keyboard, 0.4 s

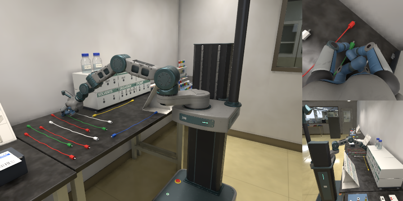R -565 437 1179, -66 72 22, 54 26 80, 0, tips 0 -25 160, 7 0 149, 0 -12 139, 23 0 98. Base. Camera 1250, -1 29 96, 100 2 0

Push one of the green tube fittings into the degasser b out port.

> d18 r76 s14 j1 B 0 0 -0.1
